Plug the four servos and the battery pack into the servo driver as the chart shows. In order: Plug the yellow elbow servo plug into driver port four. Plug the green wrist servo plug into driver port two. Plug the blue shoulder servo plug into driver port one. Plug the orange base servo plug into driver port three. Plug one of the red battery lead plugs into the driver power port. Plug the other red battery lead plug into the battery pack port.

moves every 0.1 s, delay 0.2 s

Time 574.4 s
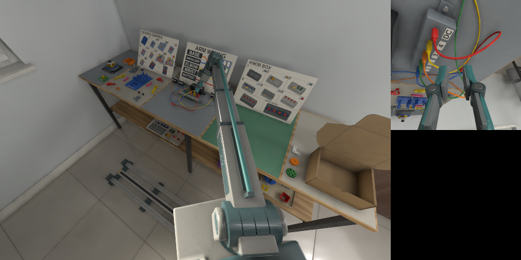C552 R501658458451587497482487402020e530611432

R487502471480545514500
R484502475478544516500
R480502480476543517500
R476503487474541518500
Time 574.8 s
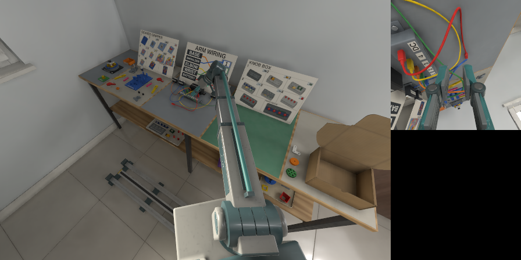C552 R496659447440579511437461433020e531616414

R473504493473539519500
R471505497472538520500
R470504498471537521500
R470504498469536522500
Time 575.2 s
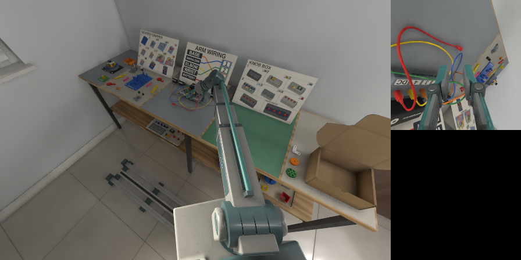C552 R487660443431569521428431488020e527622405

R471504499468534523500
R471504500467533523500
R471505499467532524500
R474508499466531524500
